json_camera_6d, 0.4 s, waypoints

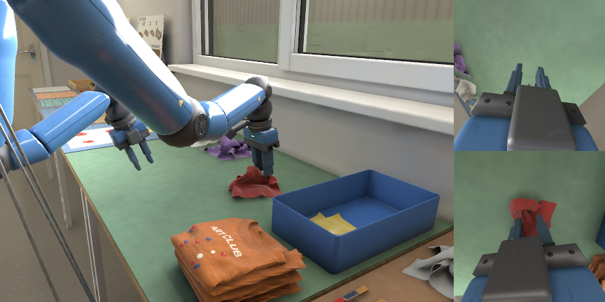R 103 51 1009, 12 91 39, 55 26 -79, 30. L -243 32 1047, 29 83 47, -80 48 -37, 30. Base. Camera 1209, 0 -95 -32
{"right": {"position": [0.103, 0.051, 1.009], "rotation": [0.825, -0.312, 0.472, 0.552, 0.260, -0.792], "gripper": 0.030}, "left": {"position": [-0.243, 0.032, 1.047], "rotation": [0.534, 0.273, -0.800, -0.796, 0.482, -0.367], "gripper": 0.030}, "base": [0.000, 0.000, 0.000]}

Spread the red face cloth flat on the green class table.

{"right": {"position": [0.107, 0.026, 0.985], "rotation": [0.768, -0.383, 0.513, 0.619, 0.238, -0.749], "gripper": 0.030}, "left": {"position": [-0.243, 0.032, 1.047], "rotation": [0.534, 0.273, -0.800, -0.796, 0.482, -0.367], "gripper": 0.030}, "base": [0.000, 0.000, 0.000]}
